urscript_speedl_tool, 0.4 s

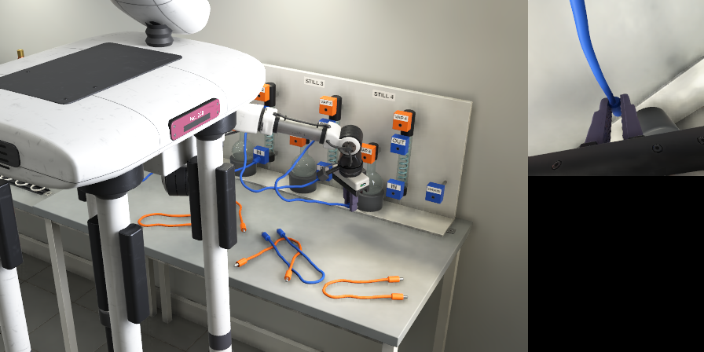R 255 935 1705, 9 98 17, -52 -10 85, 14. Base. Camera 999, 0 44 90, 100 -1 0

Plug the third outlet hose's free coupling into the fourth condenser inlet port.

speedl(in_tool([-0.038, -0.129, -0.062, -0.04, -0.41, -0.61]), a=5)
rq_move(255)
set_base([0.000, 0.000, 0.000])
